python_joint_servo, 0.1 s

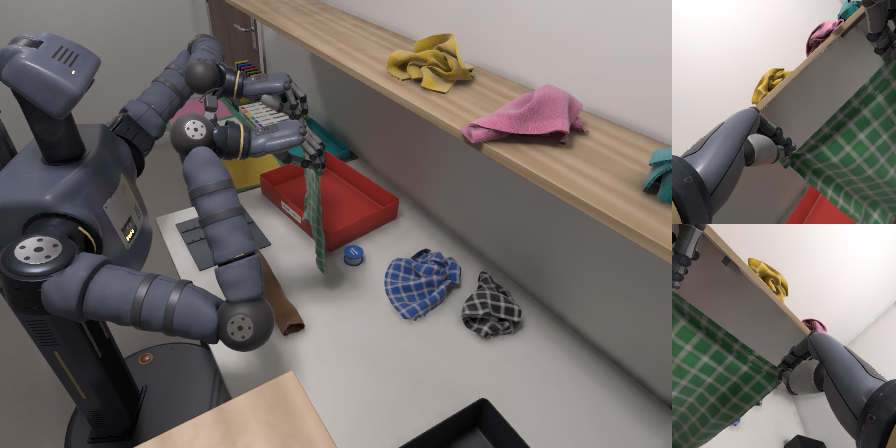R joints 76 14 -36 126 23 -111 38, 512 -51 1167, 61 7 -79, 76 24 61, 0, tips 17 47 122, 17 58 126, 5 50 123, -13 48 121, -27 50 109. L joints 126 53 -88 135 53 -87 78, 490 160 1167, 61 6 -79, -79 7 -61, 0, tips 13 -43 125, 24 -46 124, 6 -51 126, -10 -43 56, -22 -42 51. Torso joints 586. Base. Camera 488 -759 1588, 7 78 -62, 100 -8 1
right.servo_j([1.324, 0.243, -0.629, 2.205, 0.394, -1.930, 0.668])
right.gripper.move(0.000)
right.move_thumb(0.017, 0.047, 0.122)
right.move_index(0.017, 0.058, 0.126)
right.move_middle(0.005, 0.050, 0.123)
right.move_ring(-0.013, 0.048, 0.121)
right.move_little(-0.027, 0.050, 0.109)
left.servo_j([2.202, 0.919, -1.531, 2.354, 0.928, -1.512, 1.353])
left.gripper.move(0.000)
left.move_thumb(0.013, -0.043, 0.125)
left.move_index(0.024, -0.046, 0.124)
left.move_middle(0.006, -0.051, 0.126)
left.move_ring(-0.010, -0.043, 0.056)
left.move_little(-0.022, -0.042, 0.051)
torso.move(0.586)
base.move(0.000, 0.000, 0.000)

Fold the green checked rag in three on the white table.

right.servo_j([1.324, 0.244, -0.629, 2.205, 0.393, -1.930, 0.667])
right.move_thumb(0.019, 0.072, 0.108)
right.move_index(0.020, 0.036, 0.117)
right.move_middle(0.004, 0.045, 0.121)
right.move_ring(-0.013, 0.049, 0.122)
right.move_little(-0.027, 0.051, 0.109)
left.servo_j([2.201, 0.920, -1.531, 2.354, 0.929, -1.511, 1.351])
left.move_thumb(0.020, -0.082, 0.106)
left.move_index(0.017, -0.030, 0.116)
left.move_middle(0.004, -0.032, 0.114)
left.move_ring(-0.011, -0.043, 0.056)
left.move_little(-0.021, -0.042, 0.050)
